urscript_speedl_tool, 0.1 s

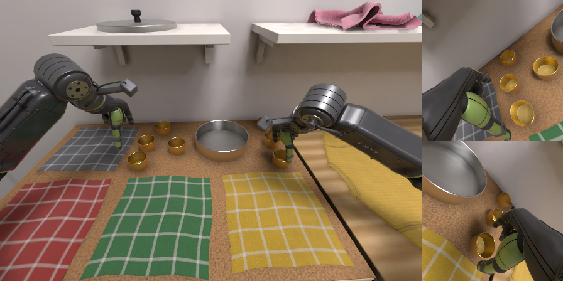R 214 348 406, 18 98 2, -12 1 99, 51, tips 15 2 124, 15 92 125, 6 44 74, -10 40 66, -21 39 59. L -254 302 424, 0 100 0, 5 0 -100, 72, tips 15 12 123, 16 -105 124, 6 -43 74, -10 -40 67, -21 -39 60. Base. Head -3 38. Camera 1222, 0 62 79, 100 0 0

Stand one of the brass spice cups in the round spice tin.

speedl(in_tool([-0.036, 0.007, 0.012, 0.00, 0.00, 0.00]), a=5) # right
rq_move(119) # right
set_thumb([0.000, 0.000, 0.000]) # right
set_index([0.000, 0.000, 0.000]) # right
set_middle([0.000, 0.000, 0.000]) # right
set_ring([0.000, 0.000, 0.000]) # right
set_little([0.000, 0.000, 0.000]) # right
speedl(in_tool([0.000, 0.000, 0.000, 0.00, 0.00, 0.00]), a=5) # left
rq_move(65) # left
set_thumb([0.000, 0.000, 0.000]) # left
set_index([0.000, 0.000, 0.000]) # left
set_middle([0.000, 0.000, 0.000]) # left
set_ring([0.000, 0.000, 0.000]) # left
set_little([0.000, 0.000, 0.000]) # left
set_base([0.000, 0.000, 0.00])
set_head([0.00, 0.00])
